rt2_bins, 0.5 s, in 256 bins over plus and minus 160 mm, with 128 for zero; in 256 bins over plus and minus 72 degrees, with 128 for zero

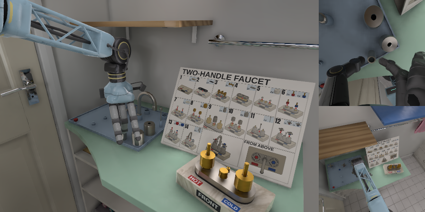R 676 118 888, 0 0 -100, -52 -85 1, 38, tips 0 -32 176, 30 119 162, 0 30 178, -30 124 158. Camera 249 -393 1250, 72 56 -40, 61 -79 -1

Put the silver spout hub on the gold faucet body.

0 128 128 119 128 128 128 190 128 128 128 128 128 128 128 128 128 128 128 128
